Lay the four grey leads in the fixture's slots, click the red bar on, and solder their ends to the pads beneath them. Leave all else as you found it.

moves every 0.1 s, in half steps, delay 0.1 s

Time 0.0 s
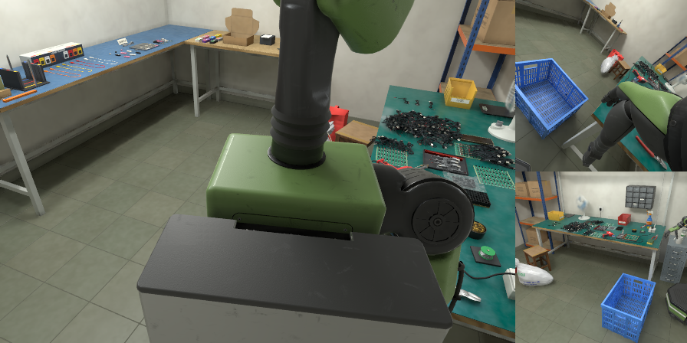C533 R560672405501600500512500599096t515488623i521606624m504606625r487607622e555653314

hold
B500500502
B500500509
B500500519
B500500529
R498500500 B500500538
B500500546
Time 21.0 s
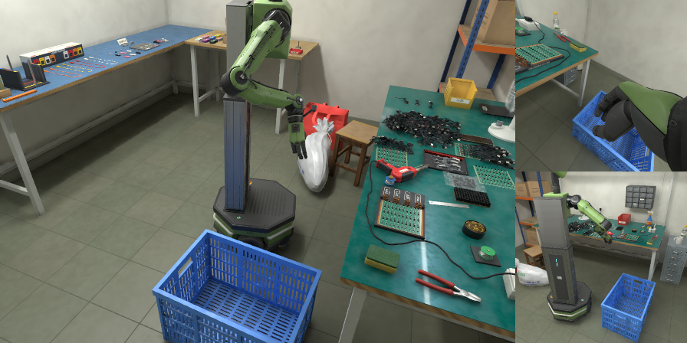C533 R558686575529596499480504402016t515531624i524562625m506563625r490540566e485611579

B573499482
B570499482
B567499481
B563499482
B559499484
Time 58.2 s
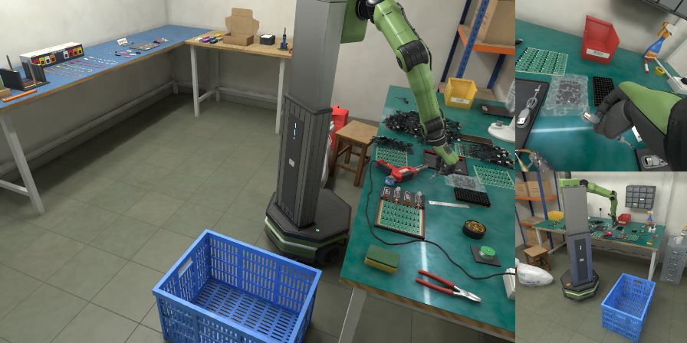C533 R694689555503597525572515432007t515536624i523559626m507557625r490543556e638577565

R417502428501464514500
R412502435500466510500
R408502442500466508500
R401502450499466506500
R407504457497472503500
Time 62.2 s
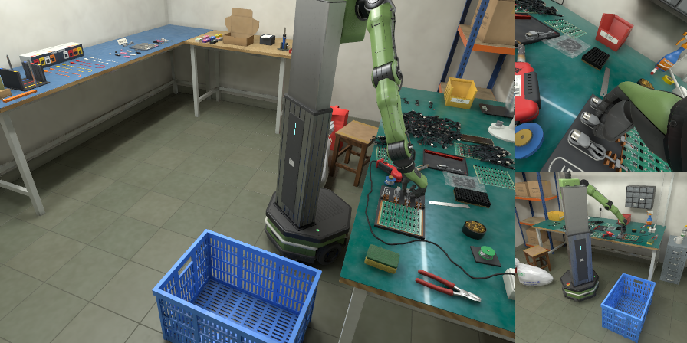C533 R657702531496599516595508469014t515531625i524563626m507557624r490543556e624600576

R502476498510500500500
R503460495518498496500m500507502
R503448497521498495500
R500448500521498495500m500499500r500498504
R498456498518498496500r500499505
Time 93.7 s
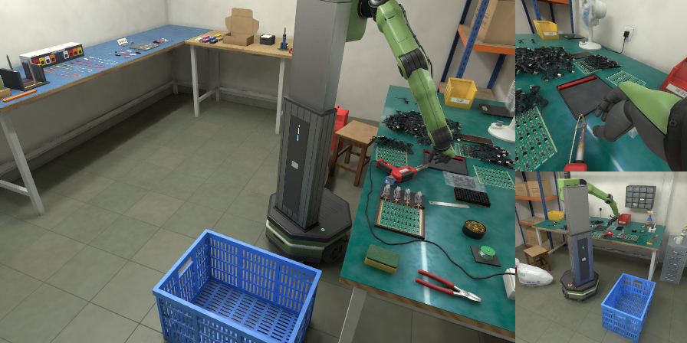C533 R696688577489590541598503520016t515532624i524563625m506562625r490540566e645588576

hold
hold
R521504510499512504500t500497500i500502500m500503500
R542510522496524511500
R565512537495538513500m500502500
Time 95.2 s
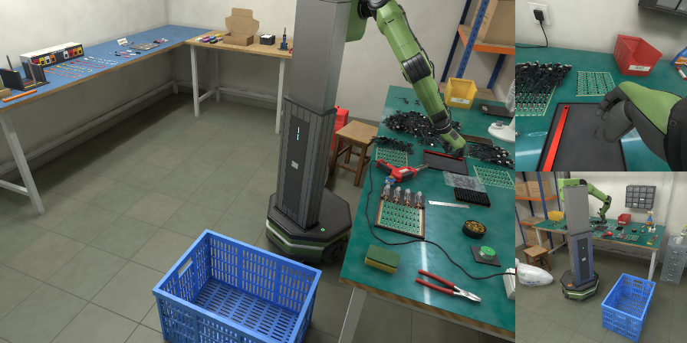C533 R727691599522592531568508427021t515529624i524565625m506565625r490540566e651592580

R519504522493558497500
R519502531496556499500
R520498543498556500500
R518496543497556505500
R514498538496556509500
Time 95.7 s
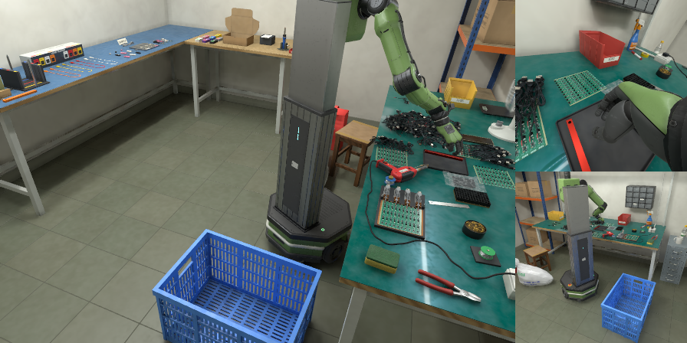C533 R733691608535593513522505403021t515529624i524565625m506565625r490540566e652609594

R512502536496556511500
R509504539499556513500
R500506539498552517500
R494508538496548519500
R491506533498538517500
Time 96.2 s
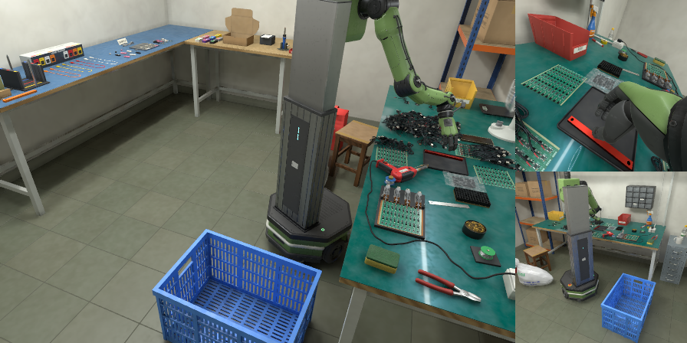C533 R734692617525597495473503404021t515529624i524565625m506565625r490540566e663620616

R491504524499526513500
R494502511500512508500
hold
R500500498500500500500
hold
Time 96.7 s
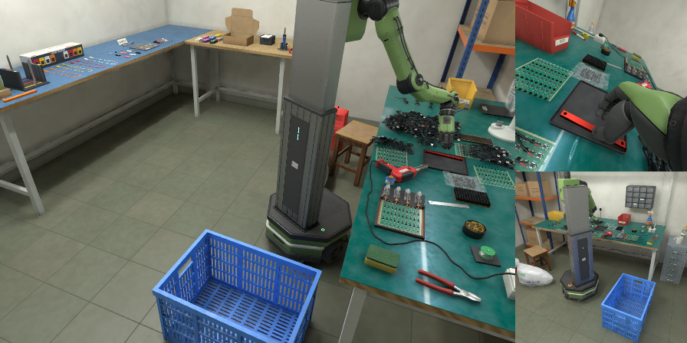C533 R733693621516598491457499410021t515529624i524565625m506565625r490540566e670621627

hold
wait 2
R496520493500502502500
R493540485503504503500
R495548487503502505500
R499540494505500505500
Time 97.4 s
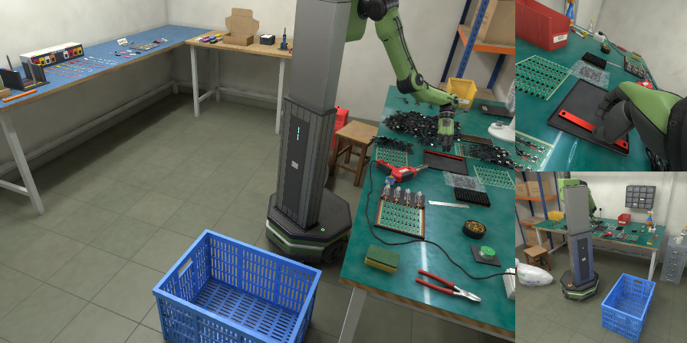C533 R732697619515598491456499410021t515529624i524565625m506565625r490540566e671621629

R499530496503500505500
R499522496503500503500
hold
hold
Rm500501501
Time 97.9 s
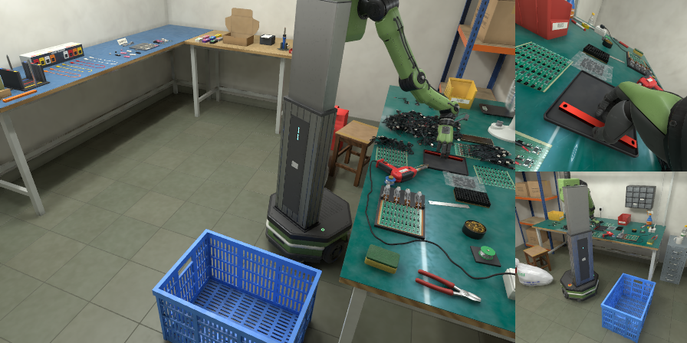C533 R732704618511599494456500410021t515528624i524565625m506564624r490540566e675620633

hold
Rt500504500i500497500m500498501
Ri500496500m500497501
Rt500504500i500496500m500496500
Rt500504500i500495500m500496500
Ri500496500m500496500
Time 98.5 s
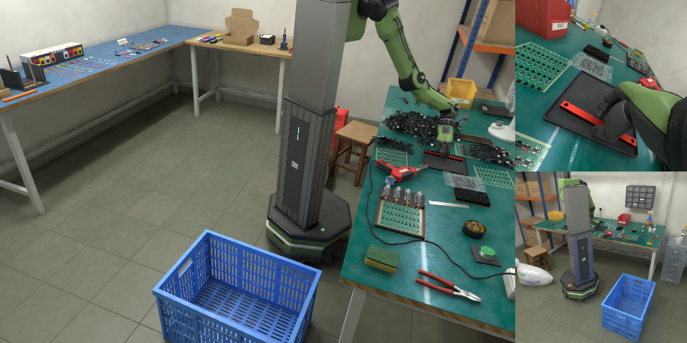C533 R731704618511599494456499410014t515532624i524561625m506561625r490540566e675620633

Rt500499500i500499500m500496501
Rt500506498i499497498m500499499
R500504502t502521492i498491496m499493496r500500498
Rt504533485i497485494m499488493r500500497
Rt504534484i497483493m499486493r500500497
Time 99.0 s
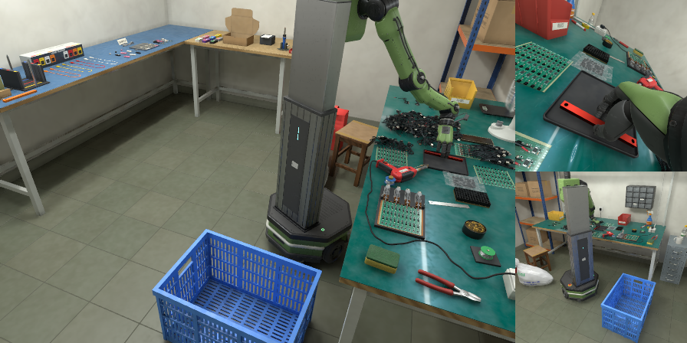C533 R731704618511599494456500410010t515534624i524558625m506559624r490540565e675620633

Rr500500497
Rt504532485r500500497
Rr500500497
Rr500500497
hold
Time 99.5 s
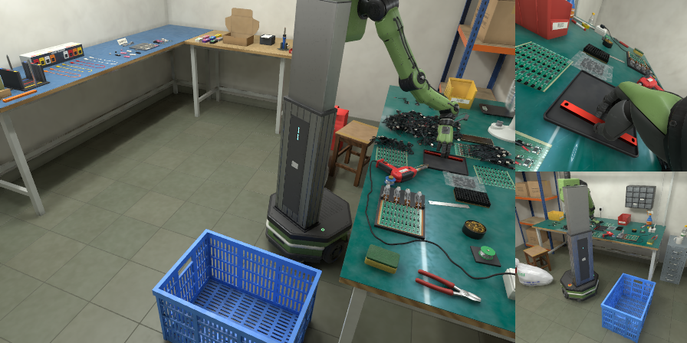C533 R732704618511599494456500410008t515535624i524558625m507558624r490540560e675620633

R500500500r500501497
R500490500498500498500
R500476500495500497500
R498458500494500493500r500501499
R497446503494500491500
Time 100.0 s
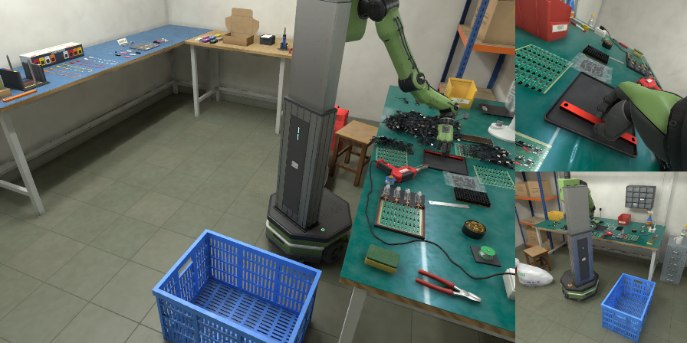C533 R732702618512599493456499410008t515535624i524558625m507559624r490541557e673620631

R497446503494500491500
R498456500494500493500
R500476500
R500492500
hold
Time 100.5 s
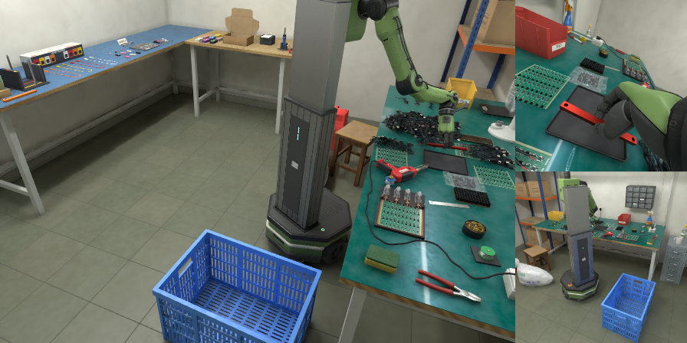C533 R731691618519597488456497410008t515535624i524558625m507559624r490542556e668620624

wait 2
R500498500
R500490500e500490498
R500474500e500474498
R500458500e500460498
R498446500e499454496
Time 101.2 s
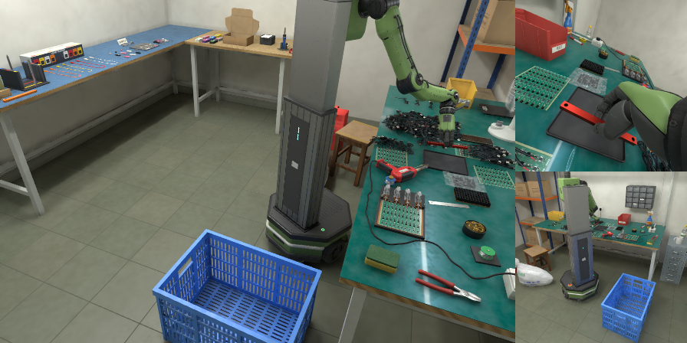C533 R731689618519597488456497410008t515535624i524558625m507559624r490542556e668618624

R498442500e499454494
R500446498e499454496
R500454498e500454498
R500466500e501456504
R500482502e501474504
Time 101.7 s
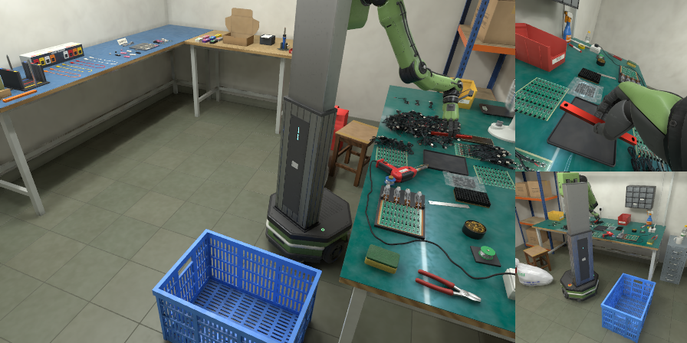C533 R731675618519597487456496410008t515535624i524558625m507559624r490542556e668606623

hold
R498500500
hold
hold
hold
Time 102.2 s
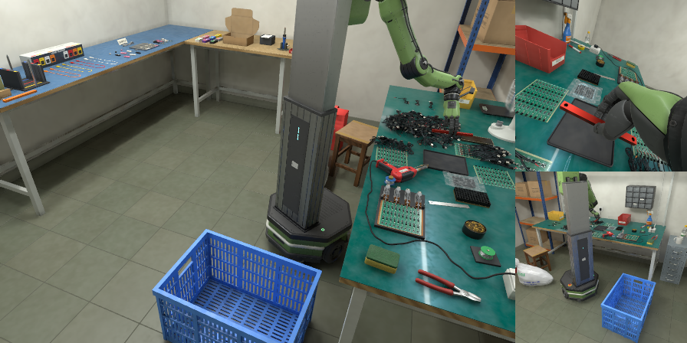C533 R731673618519597488456497410008t515535624i524558625m507559624r490542556e668602624

B500500495
B500500484
B500500470
R500500498 B500500457
B500500445
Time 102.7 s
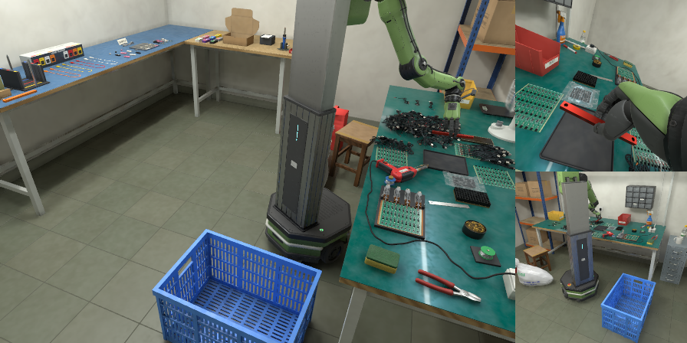C533 R728673610518597486451497413008t515535624i524558625m507559624r490542556e666602621

R500500498 B500500436
Rt505532484m499485492r500501500 B500500429
B500500425
R498498500 B500500422
B500500422
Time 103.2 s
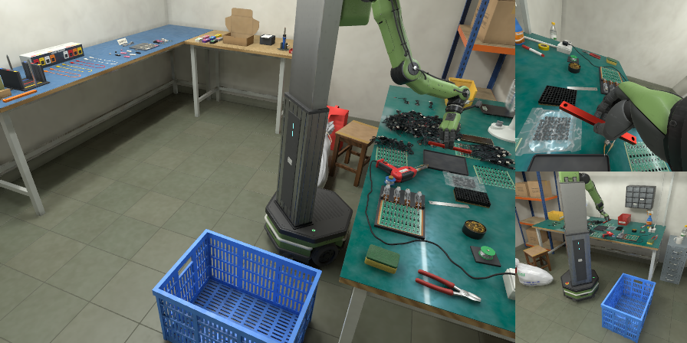C533 R708673578514597482431497427008t515535623i524558625m508559624r490543556e652602605

B500500425
B500500430
B500500437
R500500500500500500500 B500500448
R500498502 B500500459
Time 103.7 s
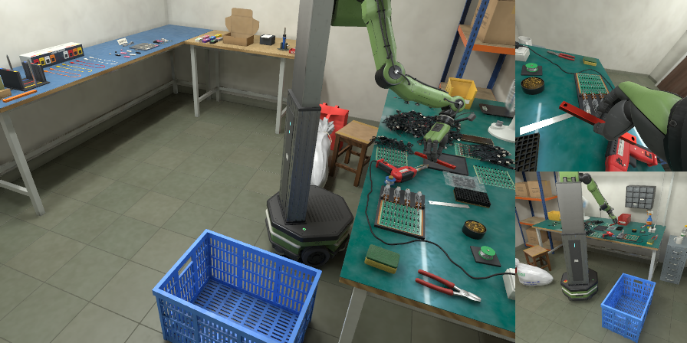C533 R680673551509597480415497447008t515535623i524558625m508559624r490543556e632602591

B500500472
B500500485
R502498502
hold
hold
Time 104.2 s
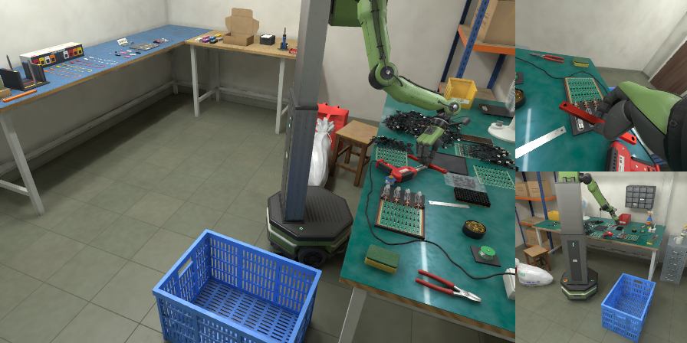C533 R672673545508597479412497454008t515535623i524558625m508559624r490543556e624602587

hold
Rt506532485i497484494m497484492
hold
hold
R498500498
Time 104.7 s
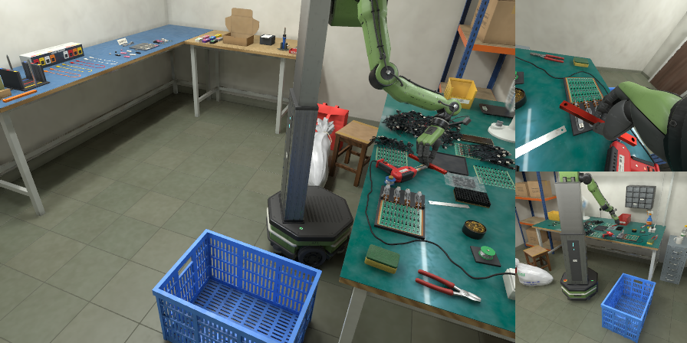C533 R672673546508597479412497453008t517535624i525558625m509558624r490543556e625602587

R487508487498492500500
R475520469498482498500
R458532450497470497500
R445538436498458498500
R436540432500452502500
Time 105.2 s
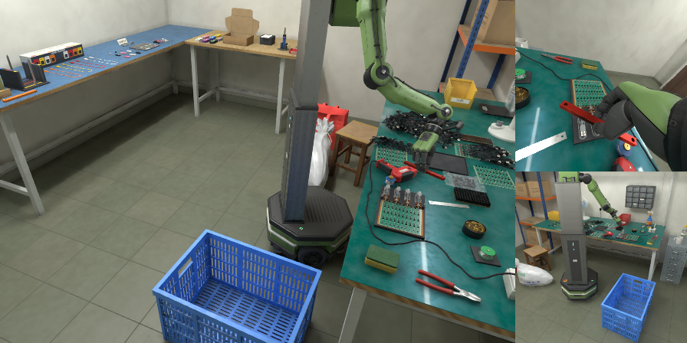C533 R666678538512597479420497440008t517535624i525558625m509558624r490543556e618602585

R431538435501450506500
R428534440503450512500
R429530446503450516500
R444532459505460511500
R465536471507472505500
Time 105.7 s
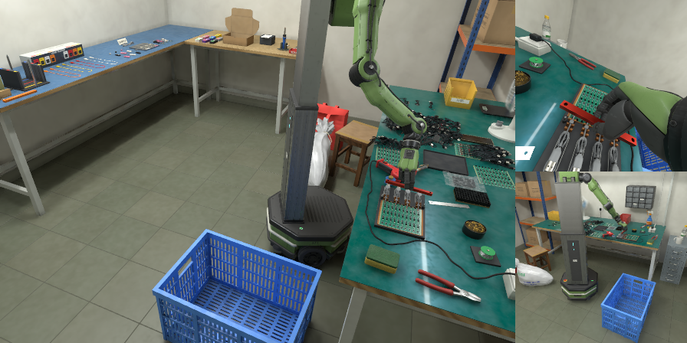C533 R648687522511599487454493411008t517535624i525558625m509558624r490543556e602597578

R487538487506486501500
R498534498506498499500
R503520503
hold
R498500502500500500500
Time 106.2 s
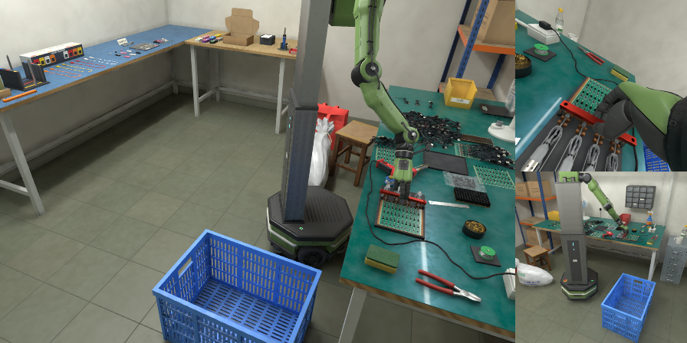C533 R645695520511599493462498408008t517535624i525558625m509558624r490543556e605598579

hold
hold
hold
Rm496484491r500496502
hold
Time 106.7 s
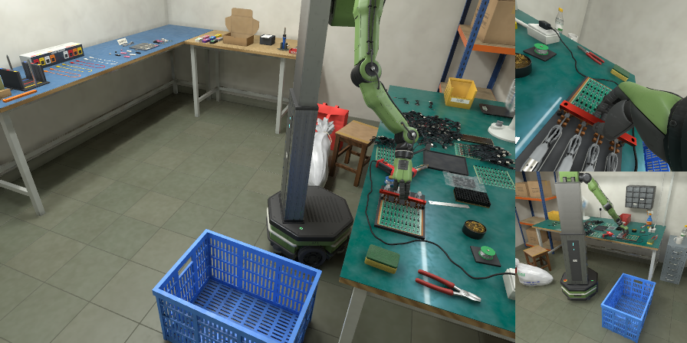C533 R645695520511599493462498408008t517536624i525558625m508558624r490543556e605598579

Rr500496502
Rt504531485i496483493
Rt503532484
Rt502532485m503487493
hold
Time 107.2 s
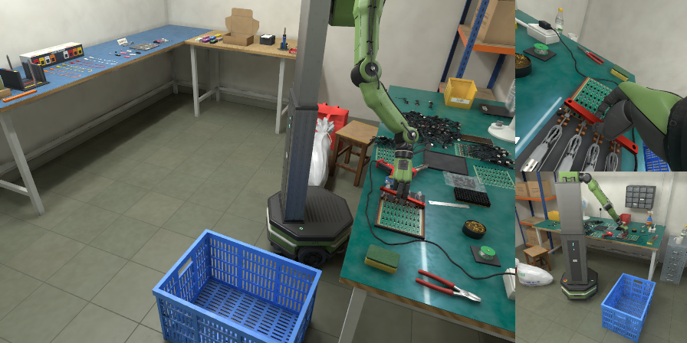C533 R645695520511599493462498408007t518535624i522559626m503556623r490538558e605598579

hold
hold
R506500499502490498500
R512502497503480493500
R510502498502476491500
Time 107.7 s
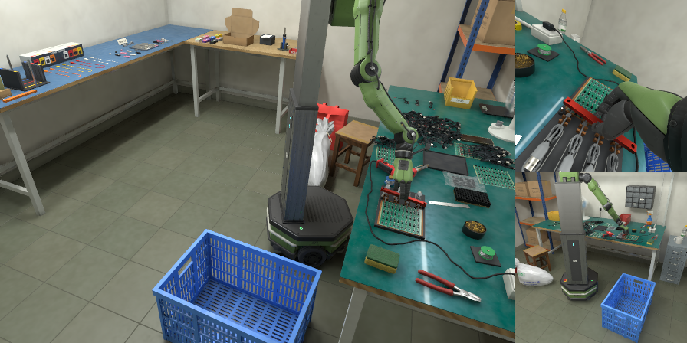C533 R646695520513599494466499406008t519535624i523559626m508556623r490538558e604598579

R504504499503478493500
R502506500501486496500
R500506500502496498500
R500508500
R500508500
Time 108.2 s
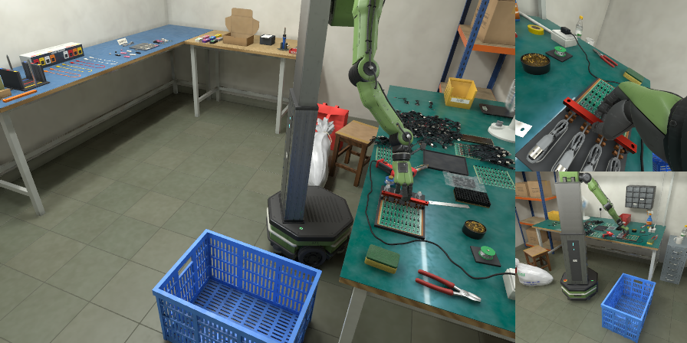C533 R647697520518598498478502402008t519535624i523559626m508556623r490538558e602597578

R500510500502500500500
R500514500
hold
hold
hold
